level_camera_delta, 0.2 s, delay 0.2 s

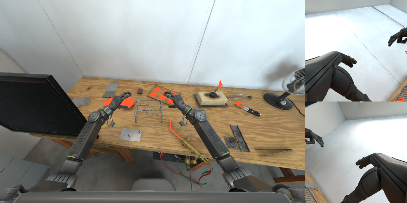R 94 480 431, -63 47 62, -33 -88 33, 81, tips 13 -11 103, 20 89 104, 5 89 105, -9 33 56, -18 33 50. L -154 480 428, 62 47 63, -33 88 -34, 81, tips 13 10 103, 20 -89 104, 5 -89 106, -8 -33 55, -18 -33 51. Base. Head 0 49. Camera 1503, 0 75 66, 100 0 0

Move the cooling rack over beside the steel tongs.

R500546500t500500501i500500500m500500500r500500500l500500500 L499546500t500500500i500501500m500500500r500500500l501500500 B500500500
